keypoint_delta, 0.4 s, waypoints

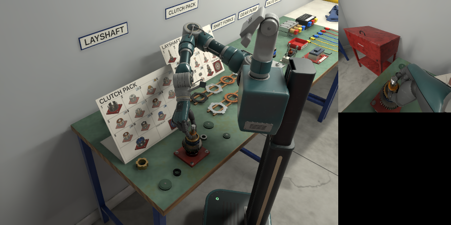R 87 805 874, 41 88 -25, -50 -1 -86, 15, tips 15 27 124, 15 68 125, 7 45 63, -10 43 56, -22 42 51. Base. Camera 930, -1 62 78, 100 1 0

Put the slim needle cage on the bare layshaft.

R500500500508499513493499487t500487500i500512500m500499506r500500503l500499501
